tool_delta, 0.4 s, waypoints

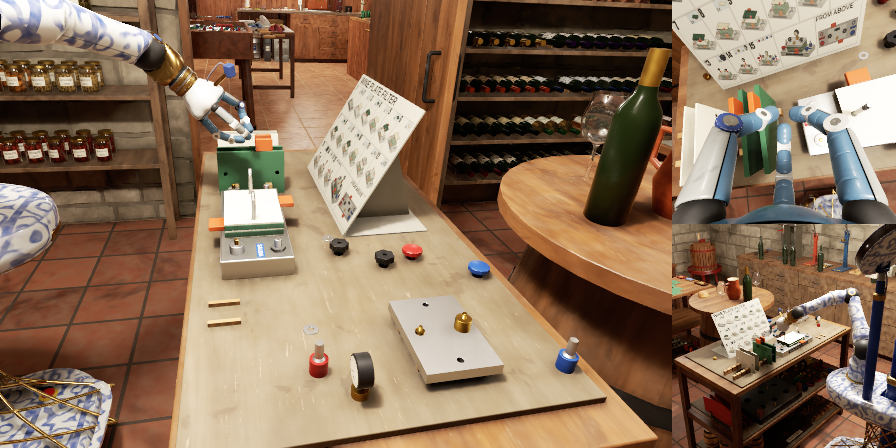R -193 298 1023, 70 69 18, -33 54 -77, 14, tips 0 -15 147, 13 8 146, -13 8 146. Base. Camera 479, 2 45 89, 100 -4 0

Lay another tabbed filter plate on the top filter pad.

R475420507483460446501t500500500i499500500m500500500 B500500500
